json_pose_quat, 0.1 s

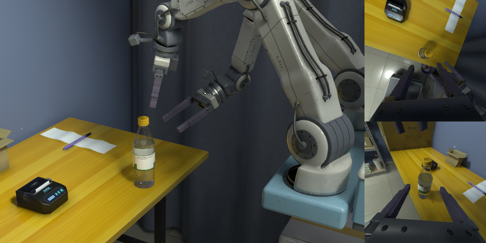R 767 -83 183, 48 75 -45, 84 -54 0, 80. L 774 16 296, 27 -10 -96, 41 -89 21, 60. Camera 63 1187 804, 43 -81 -39, -88 -48 2
{"right": {"position": [0.767, -0.083, 0.183], "rotation": [0.252, -0.746, -0.408, -0.462], "gripper": 0.080}, "left": {"position": [0.774, 0.016, 0.296], "rotation": [0.081, 0.964, 0.224, 0.122], "gripper": 0.060}}

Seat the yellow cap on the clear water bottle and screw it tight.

{"done": true}
